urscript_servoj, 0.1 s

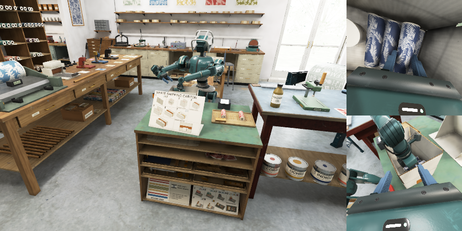R joints 64 45 -47 87 -61 77 -55, 513 -127 239, 0 87 -50, 100 0 -1, 70. L joints 97 8 -112 76 -92 64 91, 550 -10 68, 26 -4 -97, 33 -94 13, 40. Torso joints 375. Base. Camera 2136 871 786, -78 -45 -44, -51 86 1
servoj([1.1125, 0.7800, -0.8203, 1.5143, -1.0697, 1.3406, -0.9577]) # right
rq_move(93) # right
servoj([1.6863, 0.1317, -1.9468, 1.3250, -1.6035, 1.1132, 1.5802]) # left
rq_move(163) # left
set_torso([0.375])
set_base([0.000, 0.000, 0.0000])

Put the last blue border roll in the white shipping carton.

servoj([1.1124, 0.7791, -0.8205, 1.5125, -1.0695, 1.3410, -0.9587]) # right
servoj([1.6614, 0.1233, -1.9581, 1.3068, -1.6181, 1.0945, 1.5794]) # left
rq_move(128) # left
